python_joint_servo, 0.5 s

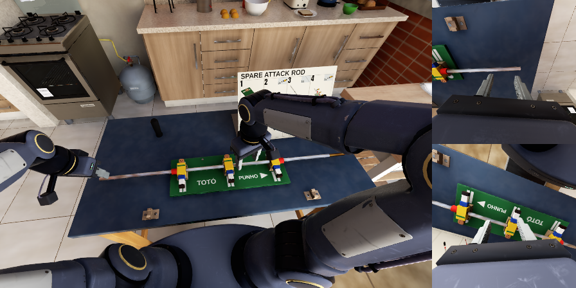R joints -69 13 -52 118 -11 64 -1, 330 -149 142, -4 -3 -100, -40 92 -1, 58. L joints 42 -7 21 121 -11 46 -26, 349 335 132, 25 -5 -97, 16 99 -1, 46. Torso joints 464. Base. Camera 45 -8 637, 60 -8 -80, -13 -99 0
right.servo_j([-1.201, 0.225, -0.910, 2.051, -0.188, 1.110, -0.015])
right.gripper.move(0.058)
left.servo_j([0.726, -0.121, 0.370, 2.118, -0.199, 0.802, -0.445])
left.gripper.move(0.046)
torso.move(0.464)
base.move(0.000, 0.000, 0.000)

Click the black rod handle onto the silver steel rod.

right.servo_j([-0.760, 0.825, -0.664, 1.414, 0.296, 1.519, 0.331])
left.servo_j([0.760, -0.120, 0.375, 2.071, -0.248, 0.864, -0.297])
